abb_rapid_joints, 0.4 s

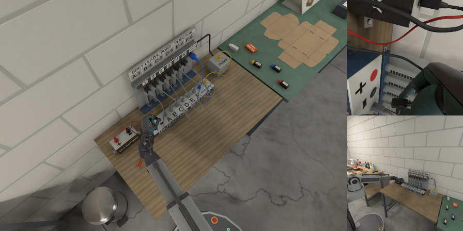R joints -3 72 172 -78 -33 18, 829 -94 894, 27 -84 -46, 95 30 1, 0, tips 14 39 121, 19 61 122, 7 32 70, -8 29 64, -17 31 57. Torso joints 696. Base. Camera 362 40 1949, 38 -20 -90, -50 -87 -2
MoveAbsJ [-3.1,72.4,172.2,-77.7,-32.9,17.6], vmax, fine, tool0;
g_MoveTo 0.0;
Set_thumb [13.8,38.7,121.4];
Set_index [19.2,61.4,122.4];
Set_middle [6.7,32.2,69.9];
Set_ring [-7.8,28.8,64.2];
Set_little [-16.9,31.2,56.5];
Set_torso [695.8];
Set_base [0.0,0.0,0.0];

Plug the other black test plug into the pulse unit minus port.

MoveAbsJ [-1.7,71.7,194.1,-78.2,-32.3,18.6], vmax, fine, tool0;
Set_thumb [15.8,49.7,117.4];
Set_index [17.2,50.4,119.4];
Set_middle [6.7,31.9,69.8];
Set_ring [-8.0,29.1,62.9];
Set_little [-16.5,31.2,57.3];
